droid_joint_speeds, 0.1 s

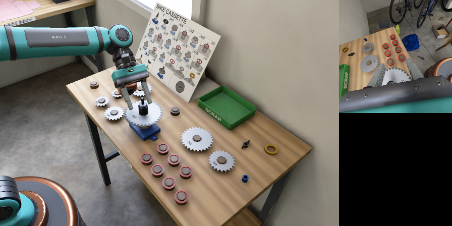R joints 15 -3 107 -50 85 -78, 543 -305 177, -27 -71 -65, -94 33 4, 56. Base. Camera 97 -847 789, 54 49 -69, 68 -73 0

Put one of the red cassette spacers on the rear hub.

[0.35, 0.14, -0.28, 0.52, 0.04, 0.98, 0.49, 0.000, 0.000, 0.00]
